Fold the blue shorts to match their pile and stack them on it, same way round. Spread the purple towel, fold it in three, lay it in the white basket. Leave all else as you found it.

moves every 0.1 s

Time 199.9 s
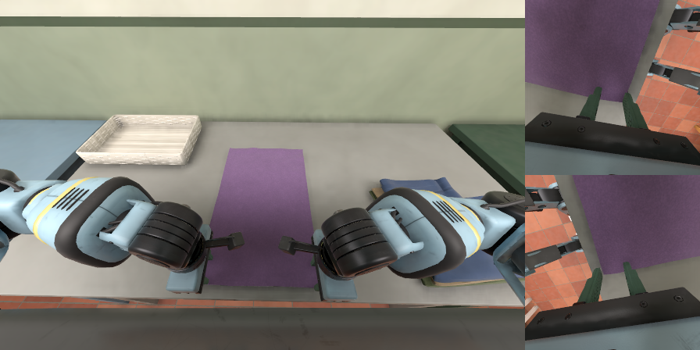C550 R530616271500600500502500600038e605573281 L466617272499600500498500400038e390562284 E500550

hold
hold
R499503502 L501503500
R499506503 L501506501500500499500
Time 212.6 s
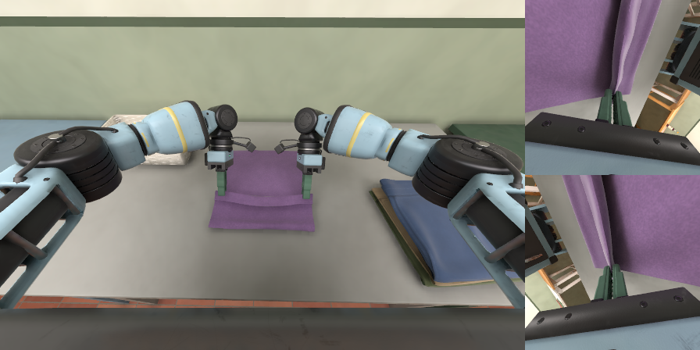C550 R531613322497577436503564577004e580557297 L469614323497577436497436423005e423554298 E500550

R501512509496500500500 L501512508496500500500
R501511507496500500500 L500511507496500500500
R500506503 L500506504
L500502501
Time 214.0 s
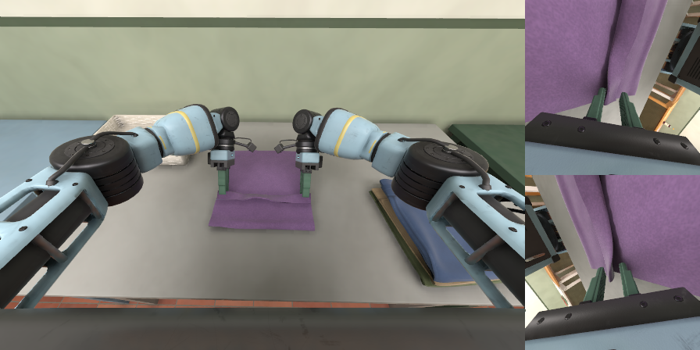C550 R532615326497574432503568574026e572559298 L469616326497574433497433426026e431557299 E500550

R500497502 L500497502
hold
hold
hold
R500500501
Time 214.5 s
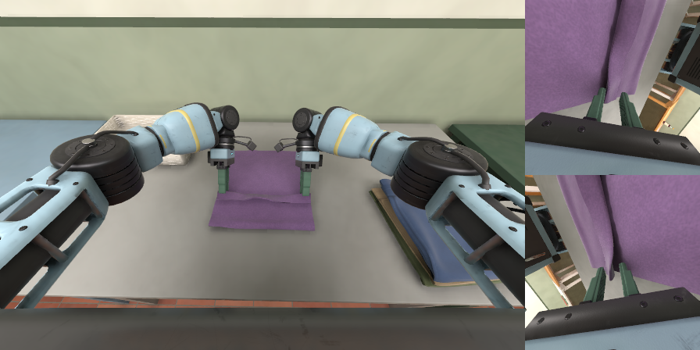C550 R532614326497574432503568574026e572559298 L469615327497574433497433426026e432556299 E500550

hold
R500500500502500500503 L500500500501500500500
R500501499506500499500 L501500500505500500500
R500501499508500499505 L501500499508500500504
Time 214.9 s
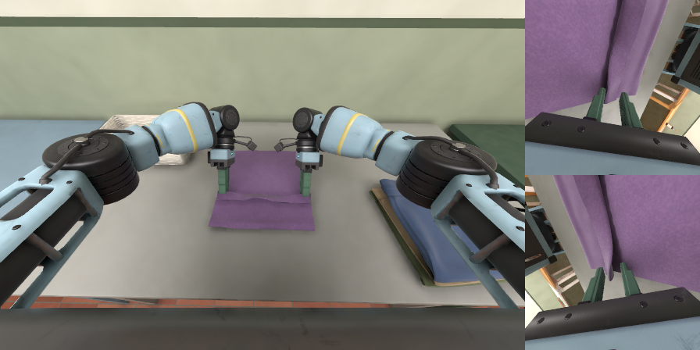C550 R532614326498576435503565576029e574558298 L469615327497576435497435424026e430556299 E500550

R499500499509500500500 L501500498509500499500
R499500500510500500503 L501500499510500499503
R499500500511500500500 L501500500511500500500
R499501500512500500503 L501500500512500500503
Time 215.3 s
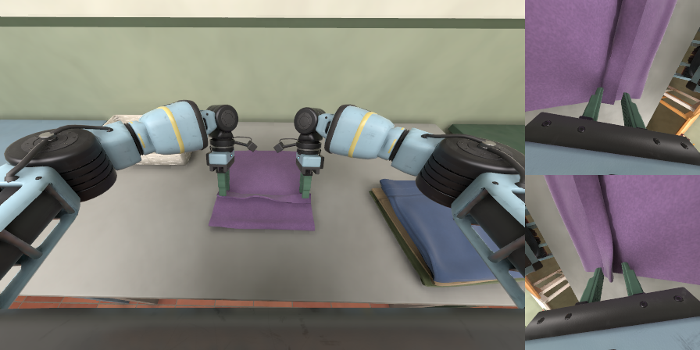C550 R531615326498586450503550586037e582556297 L470616326497586450496450414036e421553298 E500550

R500501500513500500500 L501501499512499499500e480490497
R500501499513500500503 L500501499513499499504
R500501499513500500500e517490496 L500501500514500499500
R500501499514500499505 L500501500514500499504
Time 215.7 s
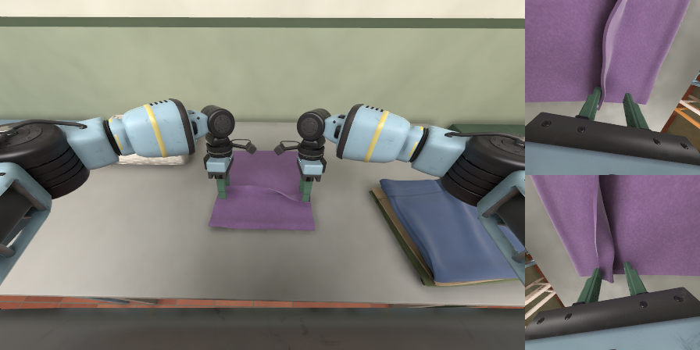C550 R531615326499595468503532595045e589552295 L470616326499595468496468405044e412549296 E500550

R500501499515500499500 L500501499514500500500
R500502499515500500504 L500502498515500500504
R500502499515500500500 L500503498515500499500
R500502499515500499504 L500502500515500499504
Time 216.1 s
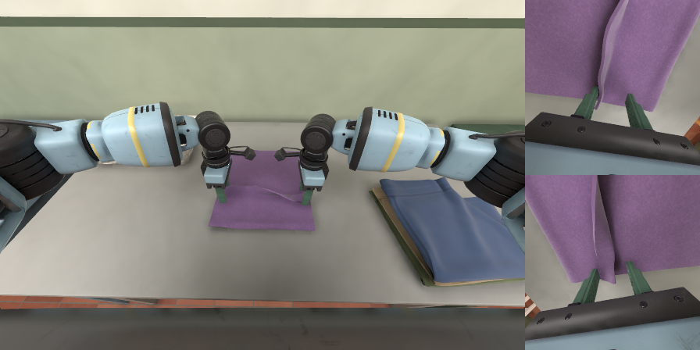C550 R531616325500600491504509600053e596550293 L470617325499600490496490401052e404547294 E500550

R500502500516500499500 L500502501516500500500e488493495
R500502503515500500500 L500502503515500499500
R500501505513500500500 L500501505513500499500
R500501508510500500500 L500501508510500500500
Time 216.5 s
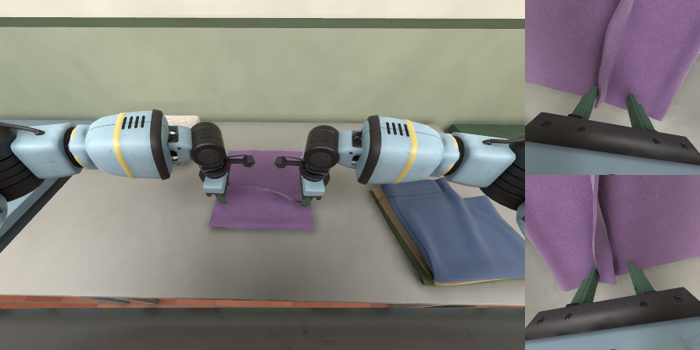C550 R531617327501599512504488599053e600549291 L470617327500599511496511401052e400545292 E500550

R500500513 L500500513
R501501516 L501500516
R501501518 L501500518
R501500518 L501500518
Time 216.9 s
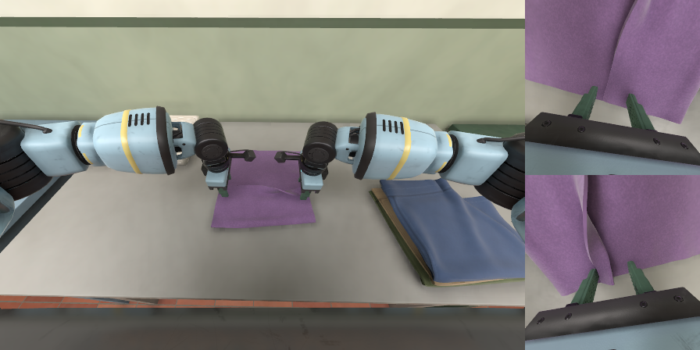C550 R531617333501599514504486599053e599550291 L470618333500599514496514401052e402545293 E500550

R501499517e493497504 L501499516
R501499516 L501499515e507498503
R500498515 L501498515e507497503
R500496513499500500497 L501496514499500499500e507498503
